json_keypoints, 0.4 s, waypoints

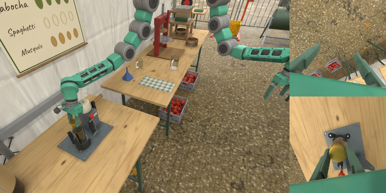R 343 -752 205, 19 -16 -97, -64 -77 0, 42. L 502 409 313, 0 0 -100, 0 -100 0, 104. Base. Camera 1023 -486 903, -75 17 -64, 23 97 -2
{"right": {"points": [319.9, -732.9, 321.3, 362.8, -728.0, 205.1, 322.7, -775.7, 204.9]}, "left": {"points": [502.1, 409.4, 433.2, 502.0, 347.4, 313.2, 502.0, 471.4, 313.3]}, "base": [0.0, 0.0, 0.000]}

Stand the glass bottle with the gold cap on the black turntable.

{"right": {"points": [320.9, -733.2, 318.5, 361.0, -732.1, 202.3, 326.8, -772.6, 202.3]}, "left": {"points": [502.3, 408.7, 432.8, 502.3, 346.7, 312.8, 502.3, 470.7, 312.8]}, "base": [-0.1, -0.1, 0.000]}
